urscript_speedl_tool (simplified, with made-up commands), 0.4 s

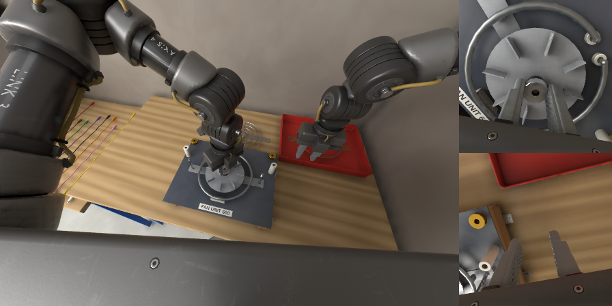R 254 423 285, 0 100 0, 97 0 -23, 36. L -16 460 253, 0 100 0, 82 0 58, 27. Base. Head 3 55. Camera 584, 0 82 57, 100 0 0

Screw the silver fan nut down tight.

right: speedl(in_tool([0.000, 0.000, 0.000, 0.00, 0.00, 0.00]), a=5)
right: rq_move(171)
left: speedl(in_tool([-0.002, -0.001, 0.001, 0.00, 0.00, 0.87]), a=5)
left: rq_move(160)
set_base([0.000, 0.000, 0.000])
set_head([0.00, 0.00])
